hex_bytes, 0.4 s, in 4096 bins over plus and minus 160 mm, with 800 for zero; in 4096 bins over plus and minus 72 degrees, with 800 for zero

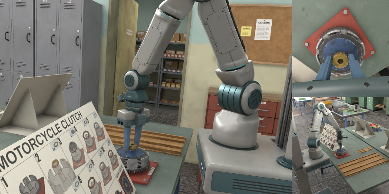R -25 314 837, -1 100 1, 74 0 67, 34. Base. Camera 415, 1 17 98, 100 -8 0

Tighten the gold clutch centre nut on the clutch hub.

7FF801800809806CFFFF3800800800
